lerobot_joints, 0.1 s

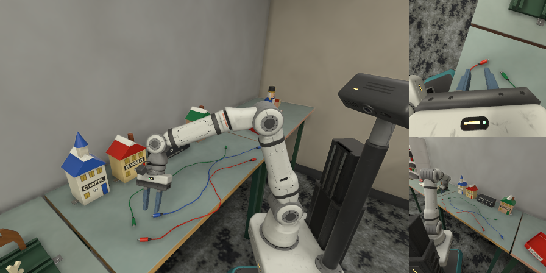R joints 1 14 97 26 65 -85, 578 83 131, 12 40 -91, 96 -28 0, 32. Torso joints 351. Base. Camera 421 657 673, -4 -90 -42, -100 3 2
{"j1.pos": 0.8, "j2.pos": 13.9, "j3.pos": 97.0, "j4.pos": 26.4, "j5.pos": 64.5, "j6.pos": -84.8, "grip.pos": 29, "t1.pos": 350.6, "forward.pos": 0.0, "left.pos": 0.0, "turn_left.pos": 0.0}

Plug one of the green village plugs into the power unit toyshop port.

{"j1.pos": 4.1, "j2.pos": 20.0, "j3.pos": 91.4, "j4.pos": 29.5, "j5.pos": 69.3, "j6.pos": -97.7, "grip.pos": 29, "t1.pos": 350.6, "forward.pos": 0.1, "left.pos": 0.0, "turn_left.pos": 0.0}
